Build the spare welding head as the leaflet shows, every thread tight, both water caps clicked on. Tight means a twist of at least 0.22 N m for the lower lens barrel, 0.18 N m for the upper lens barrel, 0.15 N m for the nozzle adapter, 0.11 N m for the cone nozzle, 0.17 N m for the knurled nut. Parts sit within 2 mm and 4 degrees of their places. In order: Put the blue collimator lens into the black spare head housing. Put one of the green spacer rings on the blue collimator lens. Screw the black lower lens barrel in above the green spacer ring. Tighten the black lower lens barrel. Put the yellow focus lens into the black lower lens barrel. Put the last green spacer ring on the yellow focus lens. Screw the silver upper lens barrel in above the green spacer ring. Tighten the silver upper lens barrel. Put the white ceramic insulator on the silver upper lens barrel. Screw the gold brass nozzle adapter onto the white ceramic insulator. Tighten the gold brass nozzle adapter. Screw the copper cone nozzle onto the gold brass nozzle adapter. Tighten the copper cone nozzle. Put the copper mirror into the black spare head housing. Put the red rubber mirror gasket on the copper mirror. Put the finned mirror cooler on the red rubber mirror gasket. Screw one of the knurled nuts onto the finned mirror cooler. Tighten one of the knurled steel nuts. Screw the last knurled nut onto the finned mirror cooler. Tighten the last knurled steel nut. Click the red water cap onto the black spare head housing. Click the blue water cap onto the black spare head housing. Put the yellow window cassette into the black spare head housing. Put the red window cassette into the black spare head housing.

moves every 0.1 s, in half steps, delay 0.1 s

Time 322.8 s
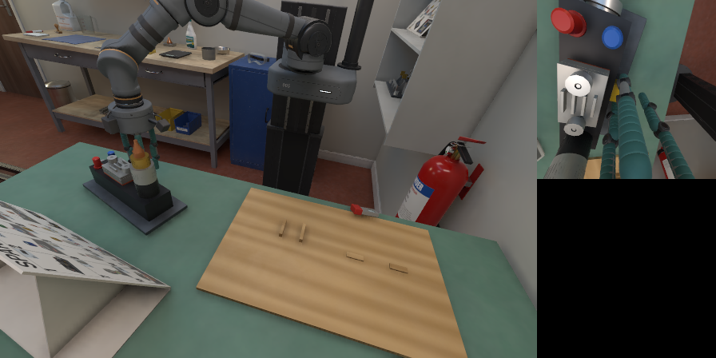C537 R418609404500600500457500590047e463503422

R500500500500500500511
hold
hold
hold
hold
hold
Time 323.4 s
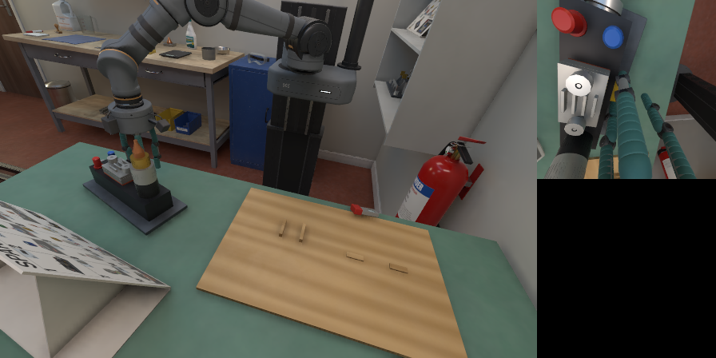C537 R418609404500600500457500590058e464503422

hold
R500480500
R500460500
R500468500e500466502
Re490474500
Re482474500
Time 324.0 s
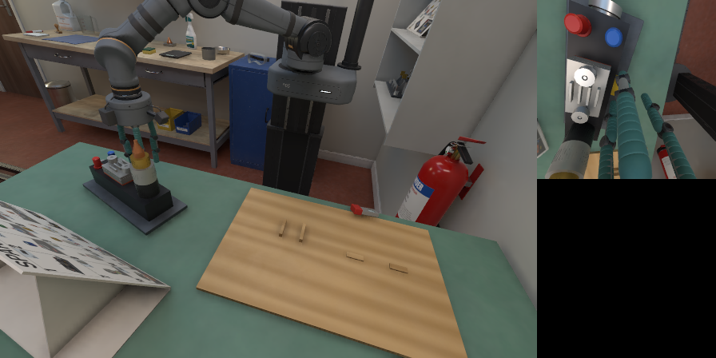C537 R418604404500600500457500590058e464499423

Re480474500
Re479472502
Re479476502
Re479478504
Re481480504
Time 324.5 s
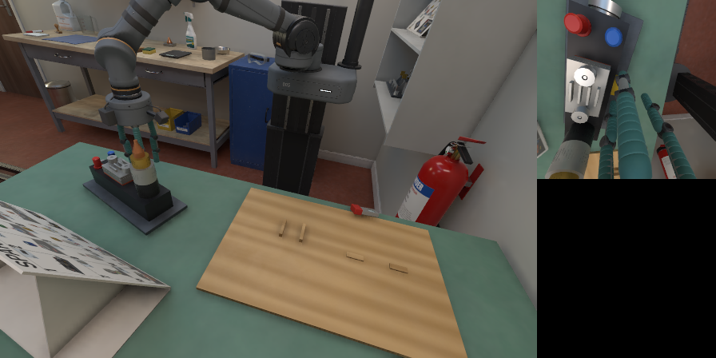C537 R418604404500600500457500590058e459492422

Re481484504
Re480482506
Re480482508
hold
Re484490509
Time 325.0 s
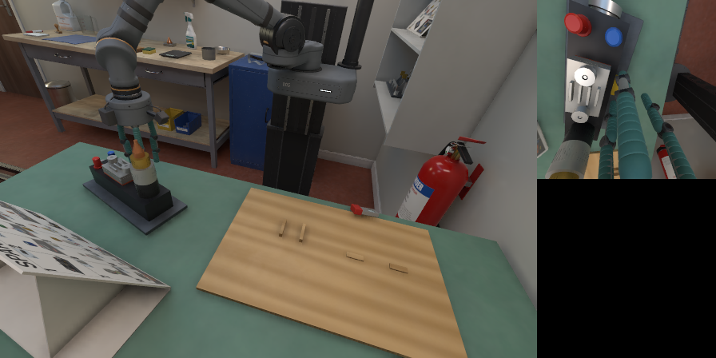C537 R418604404500600500457500590058e453487423

Re481488510
Re483492511
Re487494512
Re487496514
hold
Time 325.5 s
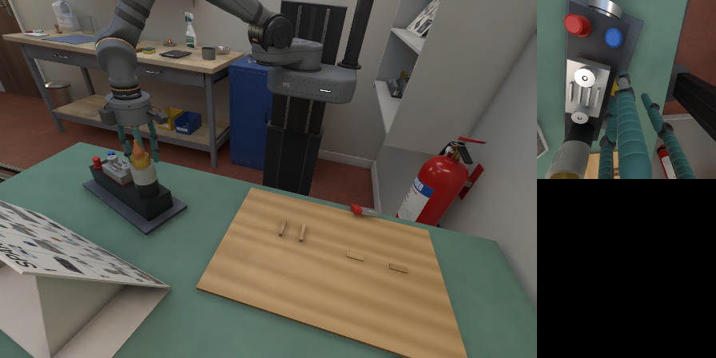C537 R417604404500600500457500590058e450485426

Re491500514
Re490502518
Re494504519
Re496506520
R502500498500500500526e498508520
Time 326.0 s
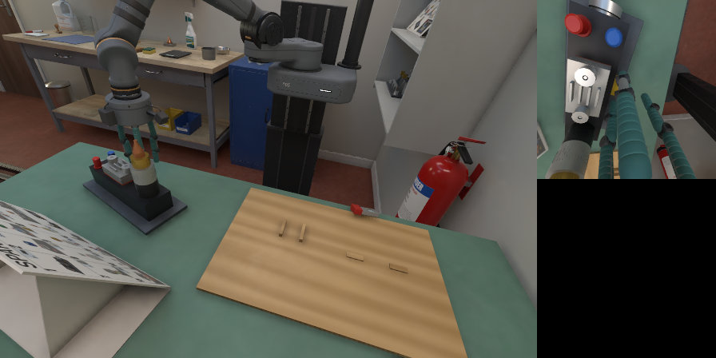C537 R417604405500600500457500590058e447485429

R513486497498494500500e508490518
R533464499496486499500e523464517
R558456496496478501500
R579460494495468503500
R593470493493464503500
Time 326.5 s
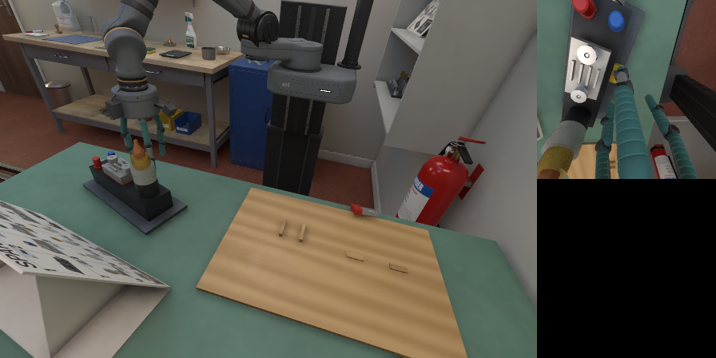C537 R424598404499600498448501586080e452480434

R595478494493462503500
R595484494495462503500
R598488492495462503500
R598490492495462503500
R599492495495462503500
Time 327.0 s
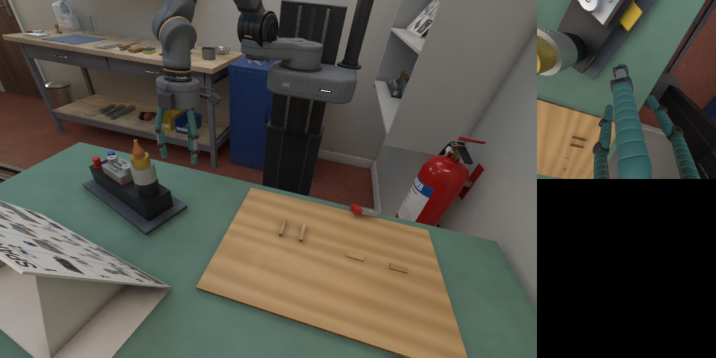C537 R450592402496600491422502562084e468467435

R597494494495464503500
R596496492497464503500e557486492
R592498491497464505500e558490496
R584498491497468505500e554496505
R579500494497472505500e551504519
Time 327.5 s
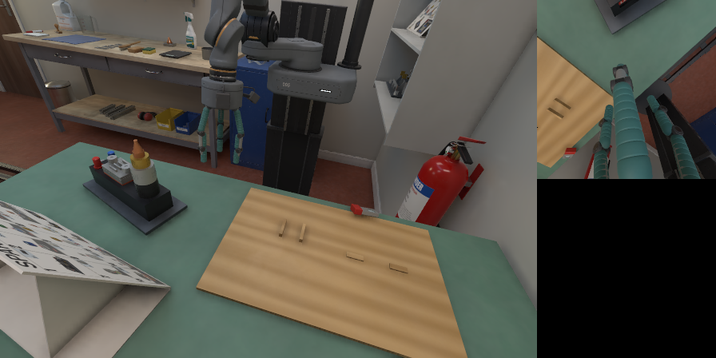C537 R475590401495599486405500532084e484462433

R586504498495470505500e553510521
R595506496495466505500
R598504492497464505500
R600506493496462507500
R600506491496462509500
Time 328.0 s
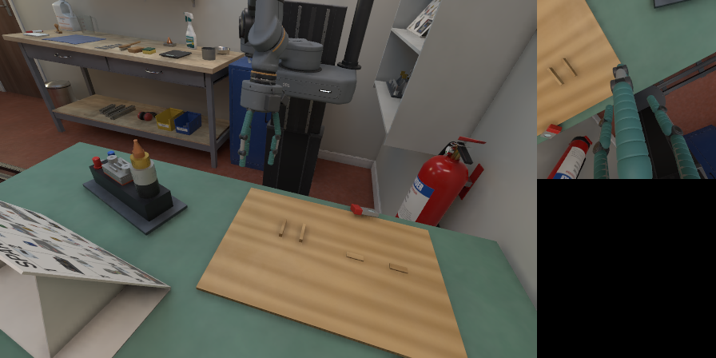C537 R499590399493598480400493502084e500465439

R598506492496464509500
R598508490496464509500
R599510488496462509500
R597510488496462509500
R596512490496464511500
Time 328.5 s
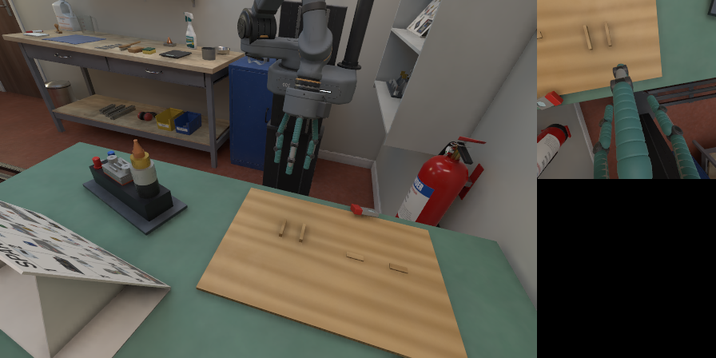C537 R526592397491596474407483468084e517470442

R596514490497464512500
R597516488497464512500
R595520486495466513500e574524479
R593522485495466513500
R590530480497464514500
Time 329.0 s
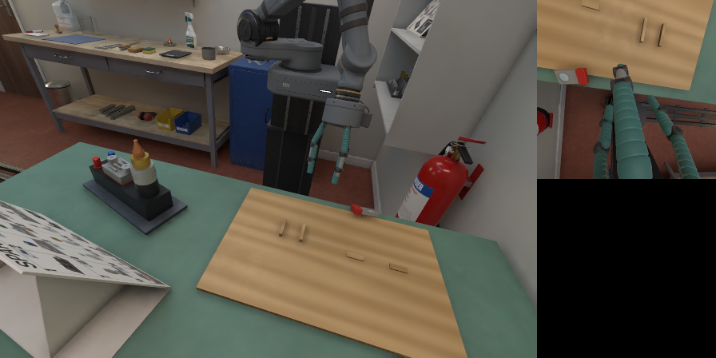C537 R552596394490594467425471440084e536476438

R582536479497466514500
R557538481498476510500
R530536484497488503500
R511522488498494500500
R503508497
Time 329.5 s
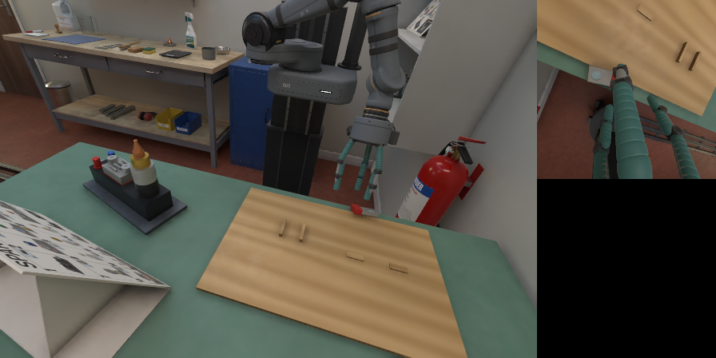C537 R570606389488592463445463425084e552487432

hold
hold
R497510493502500500478
R494520489506500499500
R493530484
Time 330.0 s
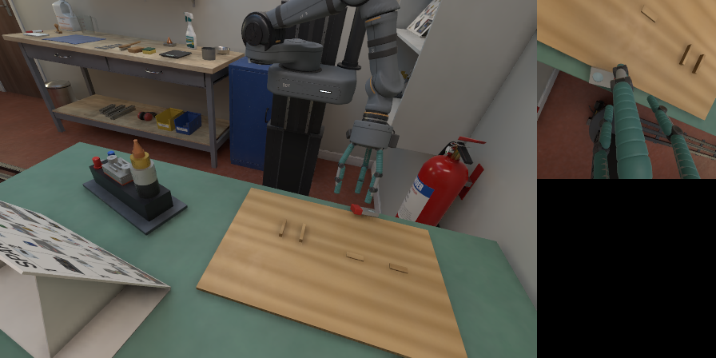C537 R570607388489592463446463424083e553488431

R495534485
R496528491
R497518493
R498510498
hold
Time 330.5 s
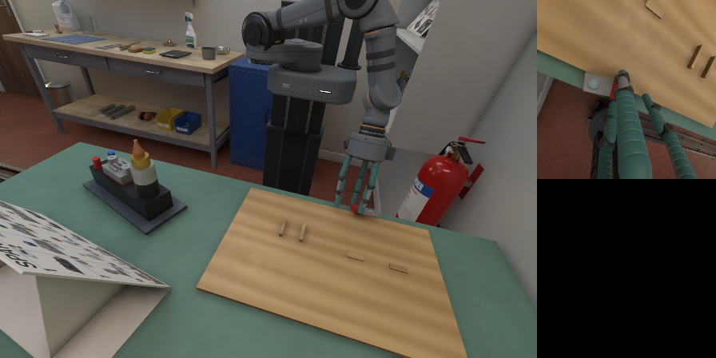C537 R569615385489593465446465423062e553494427

R500500500
R500500500500500500478
hold
hold
hold
hold
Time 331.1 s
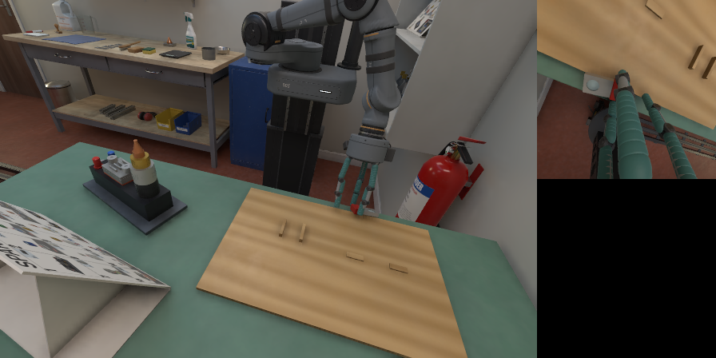C537 R569615385489593465446465423061e553495427

hold
hold
hold
hold
hold
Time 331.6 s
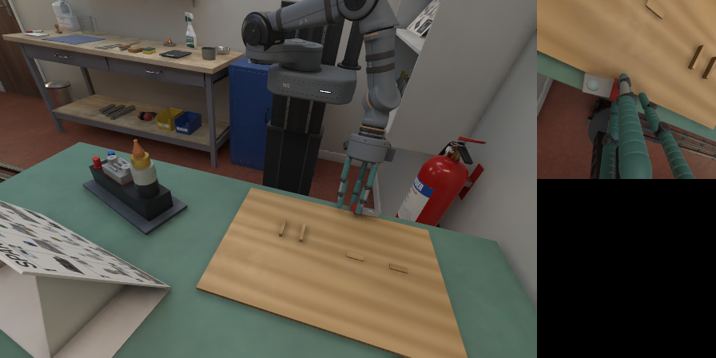C537 R569615385489593465446465423047e553495427

R500500500500500500504
hold
hold
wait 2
R501480506
R499460516500502500500
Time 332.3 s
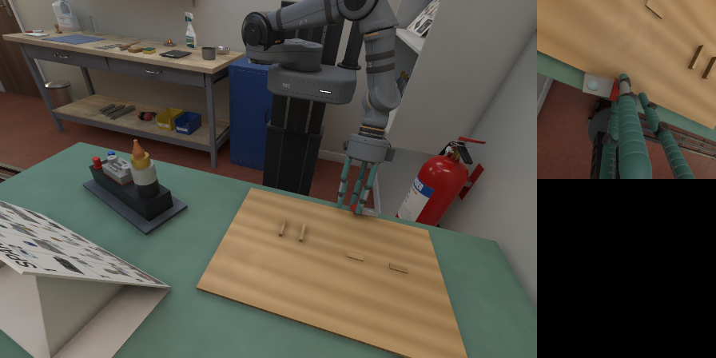C537 R569615385489593465446465423047e553495427

R479448524501514494500
R453446527502526490500
R425452527503538484500
R406462527506544483500
R395470525506548483500
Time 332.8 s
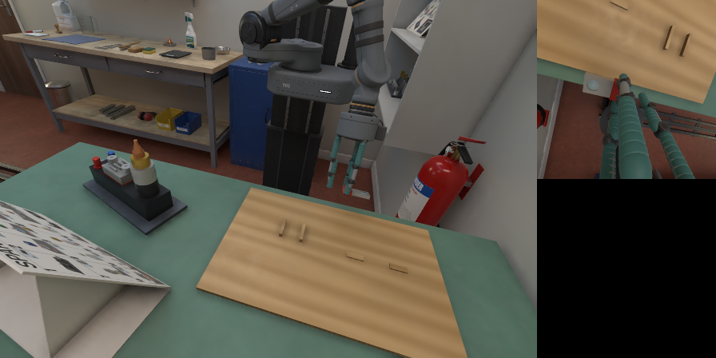C537 R557602391491594468428472437047e543482433

R393476522505548485500
R391480522505550485500
R390484519507550485500
R390488519507548485500
R392492516507548487500
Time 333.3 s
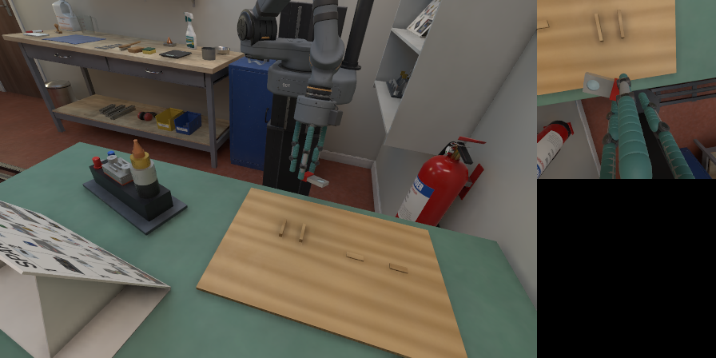C537 R528596397493597477404487474047e521472437

R390494515506548489500
R392496516506548489500
R391498514506548491500
R394500510506548493500
R402502510506544493500
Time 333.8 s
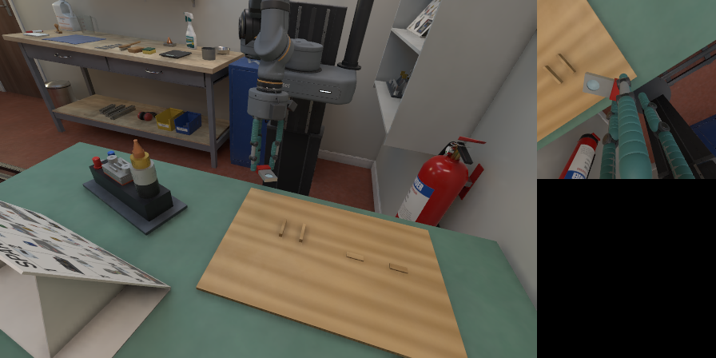C537 R499595401496599485402499518047e501467434

R410502508505540495500
R407504505507540495500e435498470
R399508505507544495500
R391512503507548495500
R387516503507548495500
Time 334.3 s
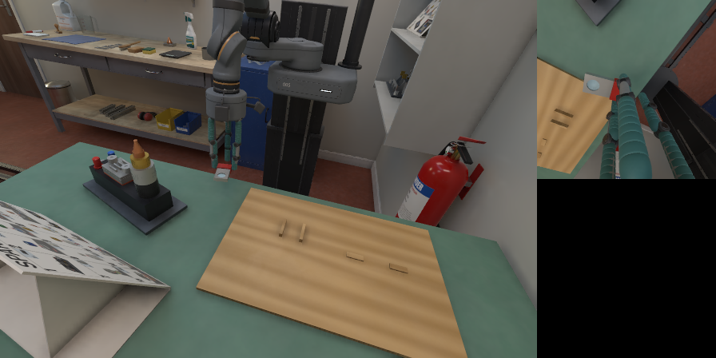C537 R474597402498600493417502556047e482467426

R396528500507548495500
R408538493507546497500
R426542490506536501500
R453536488503520503500
R478526489
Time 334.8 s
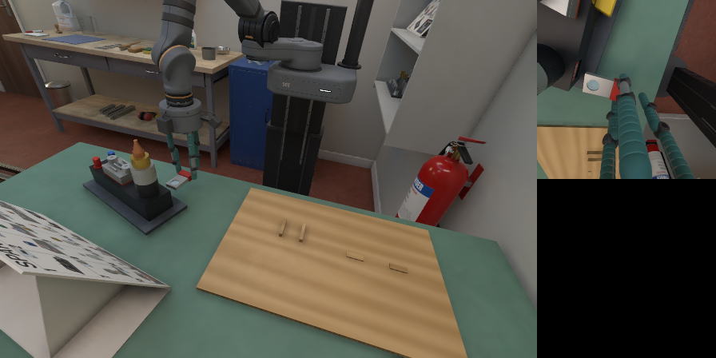C537 R449606401501600500445500583047e463478424

R493512494500502502500
hold
hold
hold
R499500496
